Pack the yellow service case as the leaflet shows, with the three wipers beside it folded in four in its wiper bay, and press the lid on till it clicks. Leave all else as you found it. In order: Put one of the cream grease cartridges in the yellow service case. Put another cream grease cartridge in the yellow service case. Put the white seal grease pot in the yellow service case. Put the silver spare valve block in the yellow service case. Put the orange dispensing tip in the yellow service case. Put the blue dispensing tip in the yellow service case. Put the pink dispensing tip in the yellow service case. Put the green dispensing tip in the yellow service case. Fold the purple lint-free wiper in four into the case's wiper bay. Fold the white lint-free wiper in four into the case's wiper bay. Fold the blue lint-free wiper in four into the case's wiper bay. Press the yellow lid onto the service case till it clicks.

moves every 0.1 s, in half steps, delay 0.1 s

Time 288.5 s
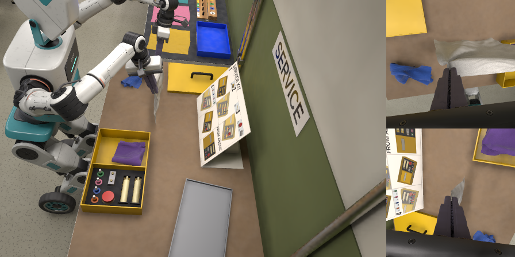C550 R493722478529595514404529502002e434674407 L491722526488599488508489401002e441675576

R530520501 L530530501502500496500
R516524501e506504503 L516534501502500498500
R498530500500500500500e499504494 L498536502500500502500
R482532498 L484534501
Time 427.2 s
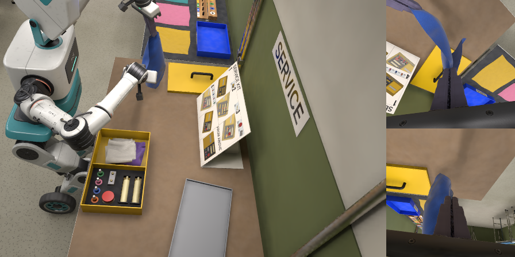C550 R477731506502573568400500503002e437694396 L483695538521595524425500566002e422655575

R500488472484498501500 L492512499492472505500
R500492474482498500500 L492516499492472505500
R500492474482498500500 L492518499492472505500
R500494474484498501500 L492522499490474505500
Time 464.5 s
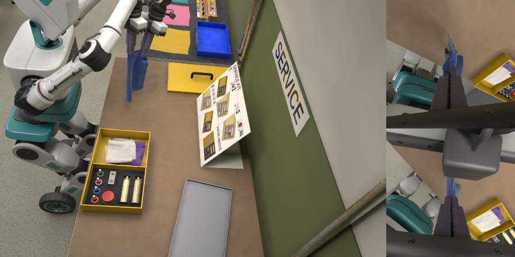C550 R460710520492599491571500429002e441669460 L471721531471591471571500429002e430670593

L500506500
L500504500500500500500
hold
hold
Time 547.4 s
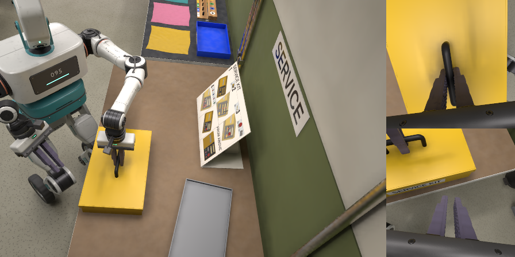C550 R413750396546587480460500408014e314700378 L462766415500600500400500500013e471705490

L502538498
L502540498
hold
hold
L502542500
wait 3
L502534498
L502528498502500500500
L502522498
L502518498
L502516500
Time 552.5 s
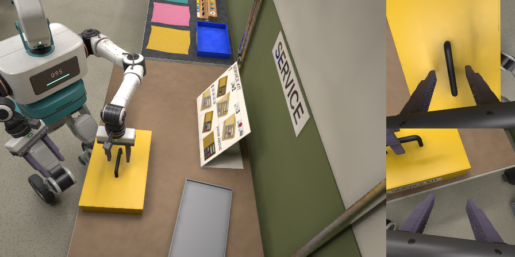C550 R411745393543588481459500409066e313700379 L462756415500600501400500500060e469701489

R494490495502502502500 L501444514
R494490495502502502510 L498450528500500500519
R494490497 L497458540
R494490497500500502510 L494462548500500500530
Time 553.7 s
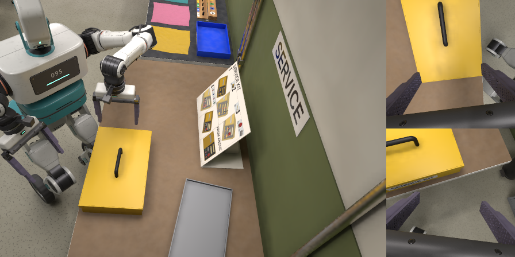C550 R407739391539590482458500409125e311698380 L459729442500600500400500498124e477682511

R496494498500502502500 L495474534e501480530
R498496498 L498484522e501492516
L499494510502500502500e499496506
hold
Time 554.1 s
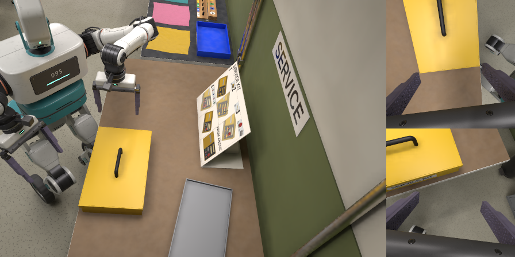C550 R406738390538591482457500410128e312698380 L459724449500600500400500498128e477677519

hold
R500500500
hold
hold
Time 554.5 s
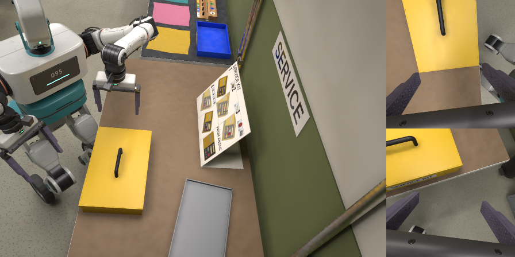C550 R406737390538591482457500410128e312698380 L459725449500600501400500498128e477677518

hold
hold
hold
hold
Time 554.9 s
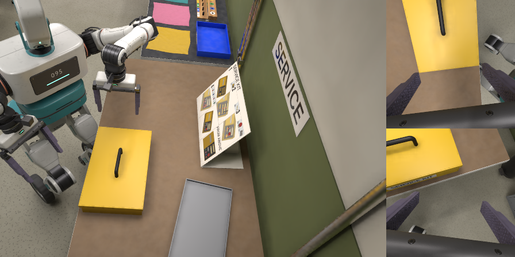C550 R406737390538591482457500410128e312698380 L459725449500600501400500498128e477677518

done
